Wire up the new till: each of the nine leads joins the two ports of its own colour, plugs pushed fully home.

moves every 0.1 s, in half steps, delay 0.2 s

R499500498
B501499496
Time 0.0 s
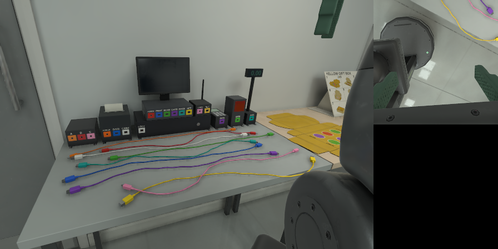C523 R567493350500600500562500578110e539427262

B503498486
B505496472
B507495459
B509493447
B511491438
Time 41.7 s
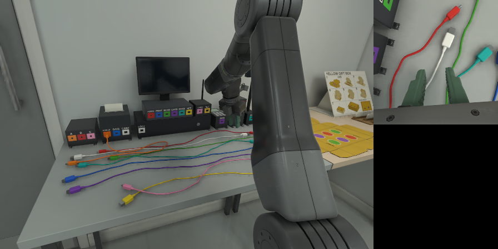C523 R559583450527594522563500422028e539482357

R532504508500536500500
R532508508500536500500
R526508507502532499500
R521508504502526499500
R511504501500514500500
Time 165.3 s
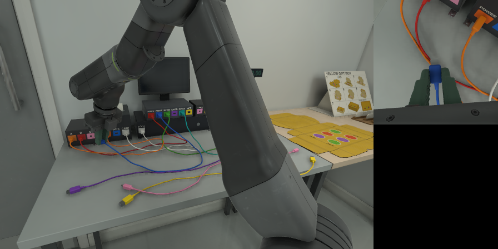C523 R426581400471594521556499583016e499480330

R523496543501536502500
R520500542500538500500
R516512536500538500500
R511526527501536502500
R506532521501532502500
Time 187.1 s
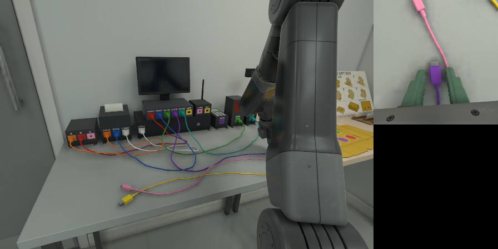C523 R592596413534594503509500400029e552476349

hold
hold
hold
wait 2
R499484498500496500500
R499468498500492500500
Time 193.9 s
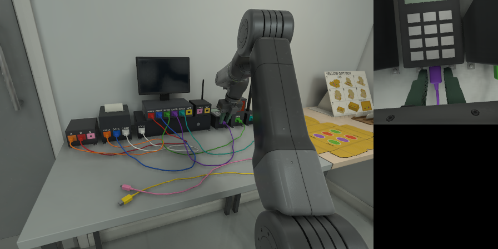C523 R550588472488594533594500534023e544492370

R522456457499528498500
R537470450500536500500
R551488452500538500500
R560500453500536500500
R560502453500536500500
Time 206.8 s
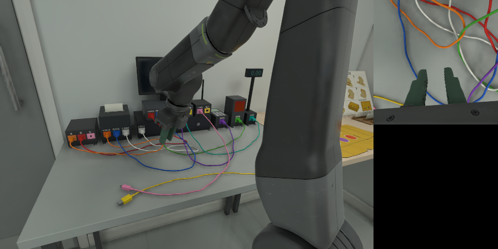C523 R482576390473594520558499581024e533465313

R444522406500478503500
R447520412500478503500
R452520423498480501500
R466520443498486501500
R479518463500490500500
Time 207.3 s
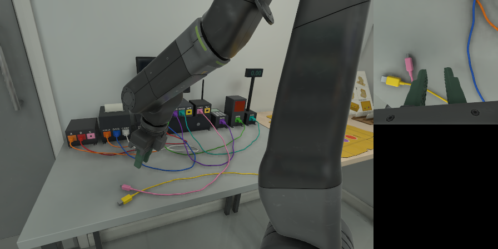C523 R467582365468594514540499592024e531464307

R491510482
hold
R500498500498500501500
R501498502
hold
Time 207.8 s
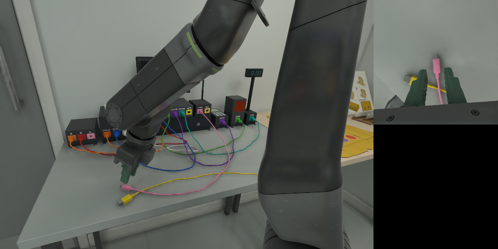C523 R462586356468594512532499595024e528464306

R500502500
R497510502499500496500
R494522505498500494500
R491532505497502492500
R492538503497502492500
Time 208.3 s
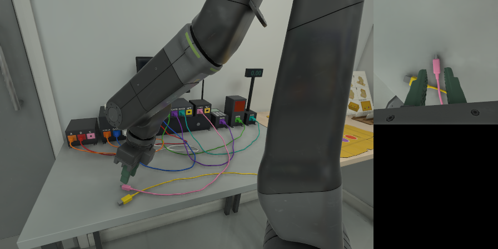C523 R461587356468594511532500595024e527465307

R497536502
R501528502
R503514500
hold
hold
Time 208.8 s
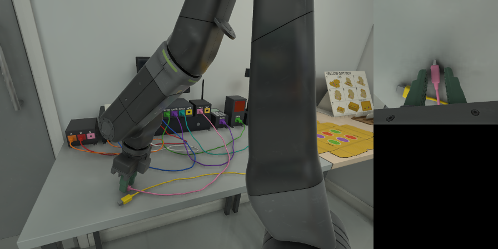C523 R460596357473596509533500594024e517468311

R502500499500500500476
hold
hold
hold
hold
hold
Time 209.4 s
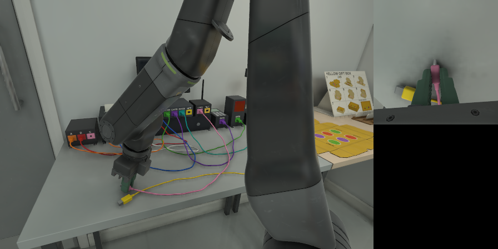C523 R460597357473596509533500594011e517468312

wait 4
R501500502
hold
hold
hold
R501484502500502500500
R500466503500504500500
R490446510501512502500
R477440523503522500500
R455456546503530500500
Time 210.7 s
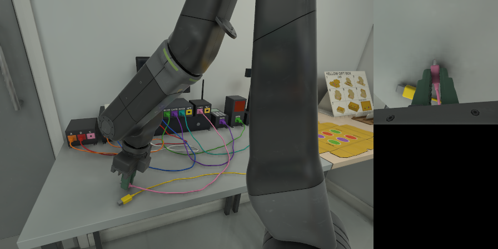C523 R459593358473596510534500594011e519467311

R433480567501532502500
R422494576502532503500
R422494576502532503500
R424492575502534503500
R424490575502534503500
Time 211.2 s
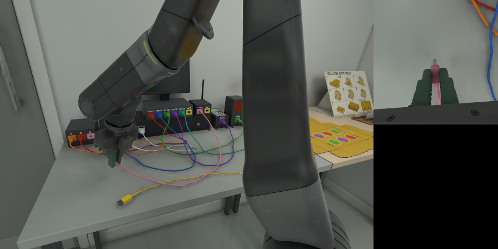C523 R446584371476595518557499582011e513469314

R424490575504532502500
R424490575505532503500
R425492574504532505500
R429494571502532503500
R441504564502528503500
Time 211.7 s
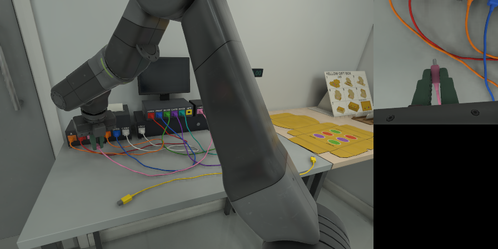C523 R424582392481595527580499560011e496480324

R455518550502524503500
R475532533502520503500
R490538520501516502500
R498526517
R497510515
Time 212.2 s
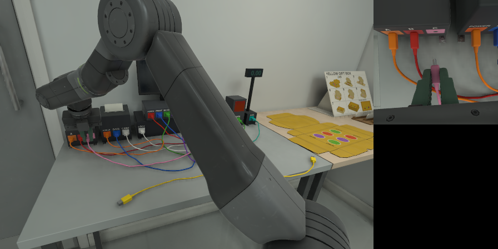C523 R410586407487594532592500538011e482493334

R497500510
hold
hold
hold
hold
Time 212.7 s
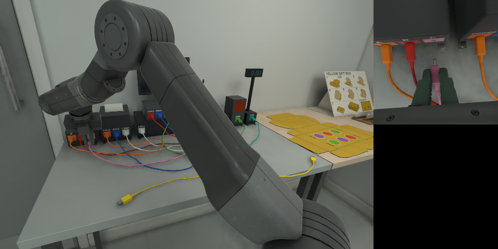C523 R409590411488594533594500535011e479497336

hold
hold
R503496498
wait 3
R497498512503502500500
R494496525
R494498528
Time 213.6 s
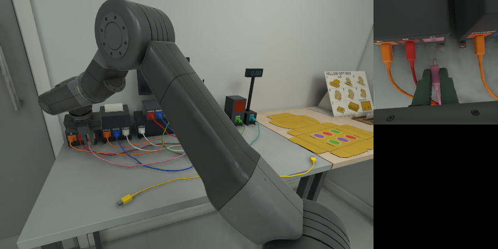C523 R409589411488594533594500535011e479497336

R496498524
R495498519
R495496519
R493498521
R491496527
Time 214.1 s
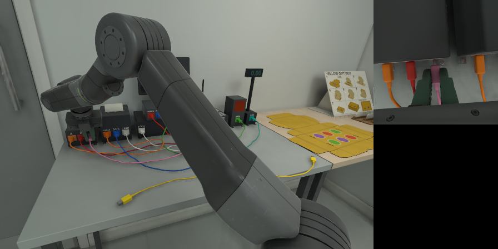C523 R407589417488593534594500534011e477501339

R489498531
R487498535
R487500533507500505500
R490500526
R497498512504500505500
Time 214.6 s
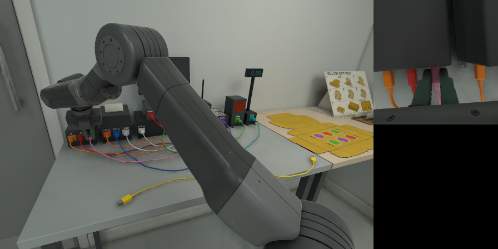C523 R406589419490594531594499534011e475505342

R502498499
R502498496502500503500
hold
R503498500
hold
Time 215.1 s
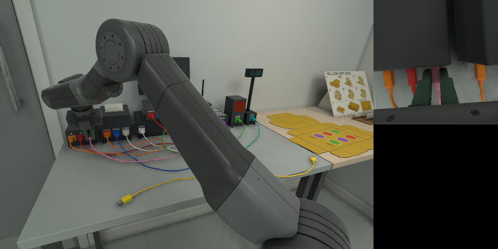C523 R406589419488594532594500534011e476503341

R503498500500500500510
R503498500500500500506
hold
R503498498
hold
R502494496
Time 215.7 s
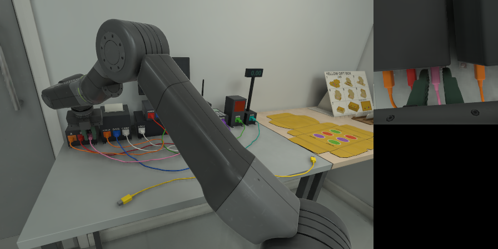C523 R406589419489594532594500534017e476503341

R502492496
R503492495
R503492495
hold
hold
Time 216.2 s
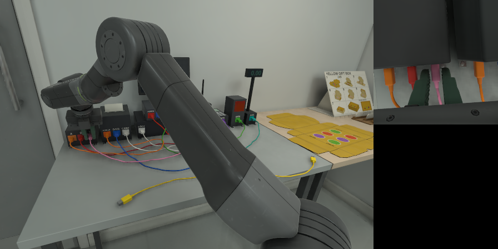C523 R406588418489594532594500534017e477502340

R502498499500500500483
hold
hold
hold
hold
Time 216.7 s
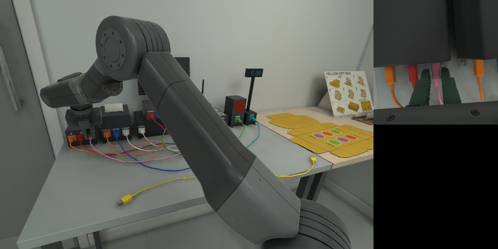C523 R406588418489594532594500534011e477502340

hold
R501500504493500498500
R499502511483500495500
R495506519477502493500
R493512526477502493500
R491514530479502493500
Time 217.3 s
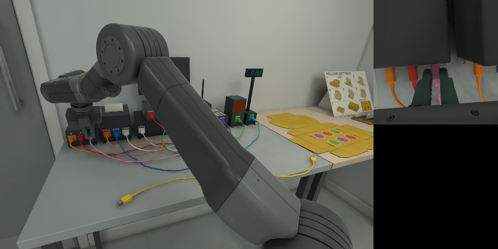C523 R406587418492597524594500535011e476504342

R489516534483500495500
R489516534492500499500
R498504504500500500500 B500500500
R498504504500500500500
hold
